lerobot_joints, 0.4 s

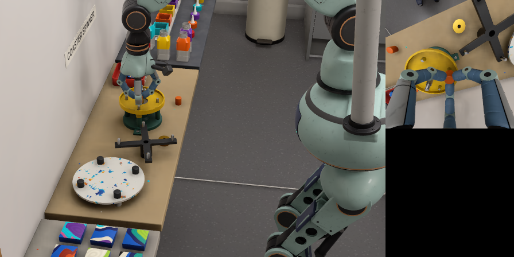R joints -18 36 96 -3 41 -30, 496 163 899, 0 1 -100, 65 76 1, 13, tips 0 -15 132, 13 7 132, -12 7 132. Torso joints 291. Base. Camera -41 1542 1840, 22 -79 -57, -96 -28 2
{"j1.pos": -17.6, "j2.pos": 36.5, "j3.pos": 95.7, "j4.pos": -2.8, "j5.pos": 41.0, "j6.pos": -29.8, "grip.pos": 9, "thumb_x.pos": 0.0, "thumb_y.pos": -15.4, "thumb_z.pos": 131.8, "index_x.pos": 12.7, "index_y.pos": 6.8, "index_z.pos": 132.3, "middle_x.pos": -11.6, "middle_y.pos": 6.9, "middle_z.pos": 131.9, "t1.pos": 290.7, "forward.pos": 0.0, "left.pos": 0.0, "turn_left.pos": 0.0}

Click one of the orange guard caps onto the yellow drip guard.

{"j1.pos": -17.5, "j2.pos": 38.5, "j3.pos": 96.1, "j4.pos": -2.9, "j5.pos": 38.2, "j6.pos": -29.7, "grip.pos": 0, "thumb_x.pos": 0.0, "thumb_y.pos": 2.5, "thumb_z.pos": 118.2, "index_x.pos": -12.2, "index_y.pos": -6.7, "index_z.pos": 107.8, "middle_x.pos": 12.4, "middle_y.pos": -7.1, "middle_z.pos": 108.9, "t1.pos": 290.7, "forward.pos": 0.1, "left.pos": 0.0, "turn_left.pos": 0.0}
